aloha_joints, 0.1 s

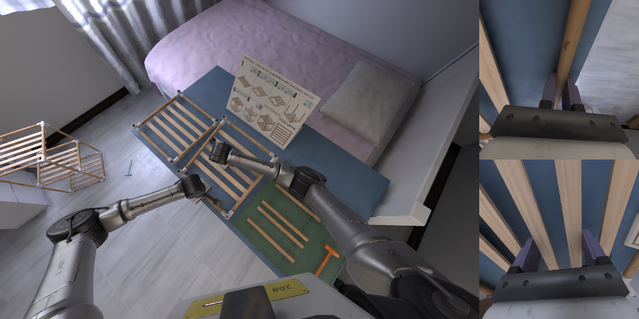R joints 40 8 -67 81 23 -98 21, 497 -20 63, 19 -23 -95, 60 -75 30, 70. L joints 45 37 -90 106 47 -75 -66, 367 141 15, 0 -1 -100, -63 78 0, 14. Torso joints 441. Base. Camera 215 -10 784, 36 -6 -93, -17 -98 0
[0.781, 0.643, -1.573, 1.844, 0.816, -1.304, -1.158, 0.15, 0.701, 0.139, -1.167, 1.418, 0.404, -1.719, 0.373, 0.75, 0.441, 0.000, 0.000, 0.000]

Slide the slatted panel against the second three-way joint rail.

[0.781, 0.643, -1.573, 1.844, 0.816, -1.304, -1.159, 0.00, 0.698, 0.133, -1.169, 1.416, 0.401, -1.719, 0.376, 0.65, 0.441, 0.000, 0.000, 0.000]
